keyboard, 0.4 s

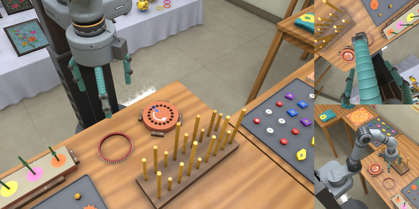R -137 451 425, 0 100 0, -74 0 -67, 128. Base. Camera 752, 0 75 66, 100 1 0

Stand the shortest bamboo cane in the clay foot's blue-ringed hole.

B 7 71 0.0
